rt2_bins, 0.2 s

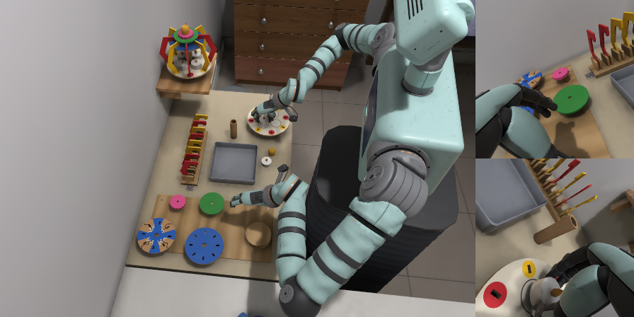R 384 -229 63, 4 -20 -98, 98 20 0, 30, tips 13 16 104, 18 58 106, 3 58 105. L 359 138 91, 20 -29 -94, -91 -41 -7, 72, tips 13 3 105, 18 -82 106, 4 -82 106. Base. Camera 243 674 1082, 15 -56 -81, -97 -25 0

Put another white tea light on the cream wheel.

0 128 128 123 131 127 128 206 128 128 128 128 128 128 128 128 128 128 128 128 128 128 128 27 128 128 128 128 128 128 128 128 128 128 128 128
